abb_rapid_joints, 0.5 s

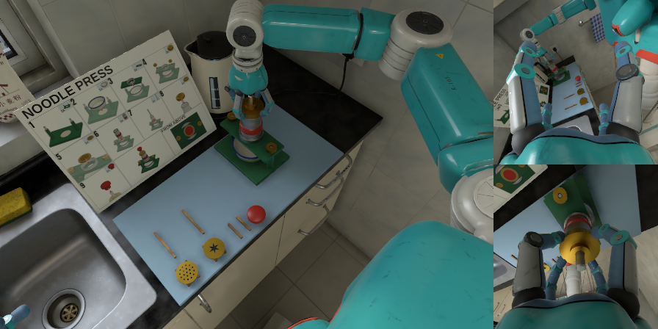R joints 71 66 -63 86 90 -92 -156, 513 -370 200, 0 -1 -100, -98 -18 0, 52, tips 0 -29 123, 37 0 123, 0 36 123, -28 0 122. L joints 28 42 0 109 -51 85 -120, 365 188 341, -22 -97 -14, -93 16 34, 126, tips 0 73 123, 73 0 123, 0 -73 123, -73 0 123. Torso joints 494. Base. Camera 158 40 771, 37 -41 -83, -76 -65 -1
T_ROB_R: MoveAbsJ [71.0,66.2,-63.0,85.9,90.1,-91.6,-156.3], vmax, fine, tool0;
T_ROB_R: g_MoveTo 51.6;
T_ROB_R: Set_thumb [0.0,-29.1,122.6];
T_ROB_R: Set_index [37.4,0.0,122.9];
T_ROB_R: Set_middle [0.0,35.8,122.8];
T_ROB_R: Set_ring [-28.2,0.0,122.3];
T_ROB_L: MoveAbsJ [28.0,41.9,-0.1,109.3,-51.3,84.7,-119.9], vmax, fine, tool0;
T_ROB_L: g_MoveTo 126.1;
T_ROB_L: Set_thumb [0.0,72.7,123.1];
T_ROB_L: Set_index [72.8,0.0,123.1];
T_ROB_L: Set_middle [0.0,-72.8,123.1];
T_ROB_L: Set_ring [-72.8,0.0,123.1];
Set_torso [494.1];
Set_base [0.0,0.0,0.0];

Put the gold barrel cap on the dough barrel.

T_ROB_R: MoveAbsJ [70.7,65.7,-62.4,85.2,89.3,-92.1,-130.5], vmax, fine, tool0;
T_ROB_R: g_MoveTo 36.7;
T_ROB_R: Set_thumb [0.0,-8.2,113.6];
T_ROB_R: Set_index [2.4,2.0,108.0];
T_ROB_R: Set_middle [4.0,1.3,107.8];
T_ROB_R: Set_ring [-0.7,2.0,109.3];
